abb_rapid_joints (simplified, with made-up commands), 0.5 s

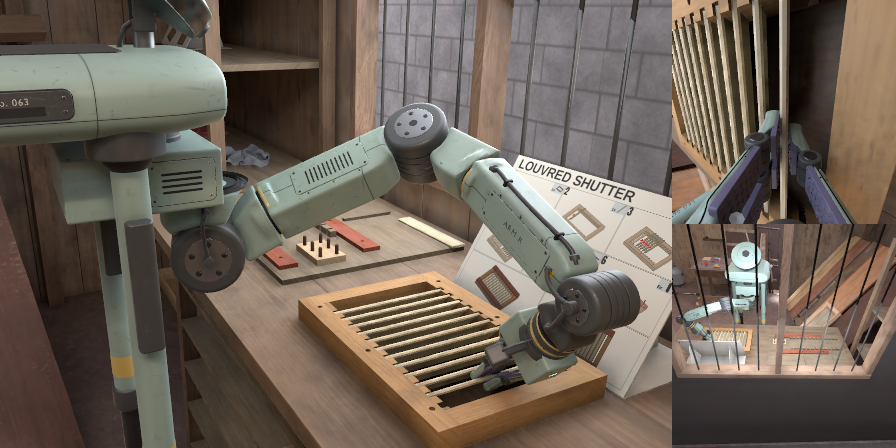R joints 15 118 116 90 -122 -108 -92, 551 -295 34, 0 65 -76, 0 -76 -65, 6. Torso joints 618. Base. Camera -23 -921 541, 43 84 -32, 89 -45 1
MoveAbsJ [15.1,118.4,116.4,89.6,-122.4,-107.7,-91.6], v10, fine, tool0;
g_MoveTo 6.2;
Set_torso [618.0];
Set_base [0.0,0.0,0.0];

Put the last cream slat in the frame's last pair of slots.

g_MoveTo 21.3;
